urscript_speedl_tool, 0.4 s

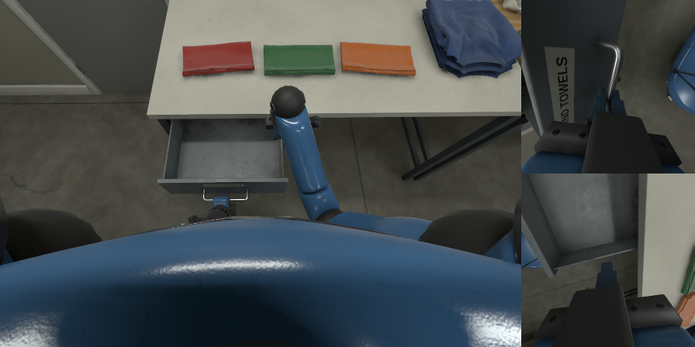R 59 643 394, -1 97 26, -5 -26 96, 0. L -129 826 218, -1 80 60, 1 60 -80, 12. Base. Head 0 69. Camera 1525, 0 93 36, 100 0 0

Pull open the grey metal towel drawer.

speedl(in_tool([0.000, 0.000, 0.000, 0.00, 0.00, 0.00]), a=5) # right
rq_move(255) # right
speedl(in_tool([0.000, 0.020, -0.015, 0.00, 0.00, 0.00]), a=5) # left
rq_move(255) # left
set_base([0.000, 0.000, 0.000])
set_head([0.00, 0.00])
